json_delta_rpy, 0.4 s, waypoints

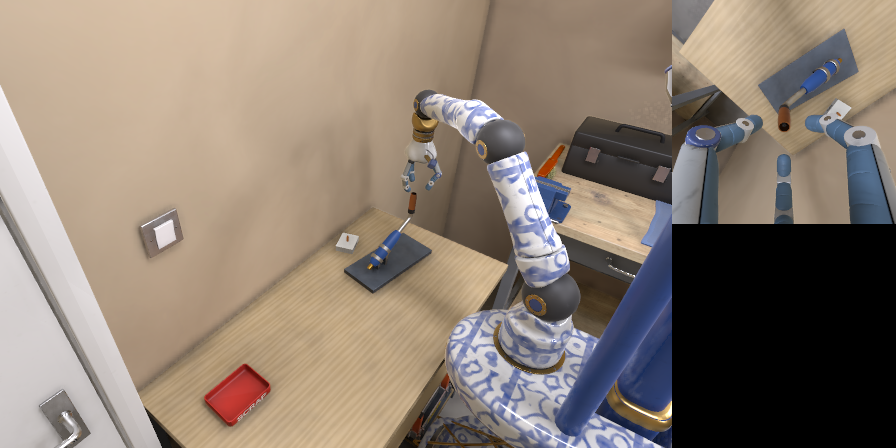R 509 -280 280, 0 1 -100, 96 27 0, 56, tips 0 -36 147, 31 18 146, -31 18 146. Base. Camera 67 807 977, 45 -66 -60, -82 -57 1

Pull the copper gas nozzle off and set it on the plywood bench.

{"arm": {"position": {"x": 3.3, "y": -2.1, "z": -17.2}, "rotation": {"roll": -0.2, "pitch": -0.3, "yaw": 0.3}, "grip": 0.33, "thumb": {"thumb_x": 0.0, "thumb_y": 5.0, "thumb_z": 0.0}, "index": {"index_x": -4.0, "index_y": -2.0, "index_z": 0.0}, "middle": {"middle_x": 4.0, "middle_y": -2.0, "middle_z": 0.0}}, "base": {"forward": 0.7, "left": 0.1, "turn_left": 0.0}}
